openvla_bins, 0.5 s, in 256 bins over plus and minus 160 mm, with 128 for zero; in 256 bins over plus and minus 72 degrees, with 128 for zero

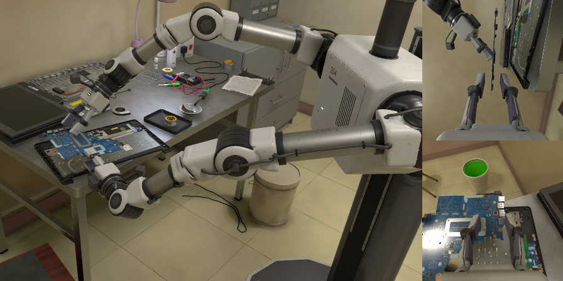R -424 -43 1255, -63 77 -7, -62 -45 65, 49. L -336 51 1151, -60 -48 64, -12 85 52, 31. Camera 1511, 10 -86 -50

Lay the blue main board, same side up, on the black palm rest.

132 119 206 132 129 122 112 151 150 68 127 124 125 186
